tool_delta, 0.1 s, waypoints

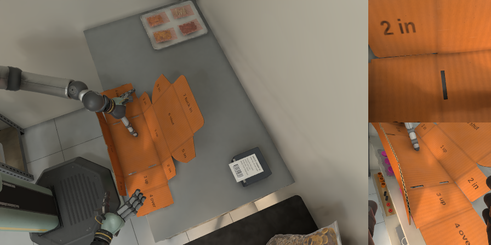R -229 1084 143, 27 36 89, 90 -43 -10, 126, tips 0 -76 145, 23 75 146, 0 75 146, -23 76 146. L -223 1163 515, 52 84 16, 20 6 -98, 126, tips 0 103 124, 23 -102 129, 0 -102 129, -23 -102 128. Base. Camera 1929, 0 93 37, 100 0 0

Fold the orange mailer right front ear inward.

R480509498503502516499t500496497i500504498m500504498r500503498 L485501514501501507500t500492506i500500500m500500500r500508505 B500500500
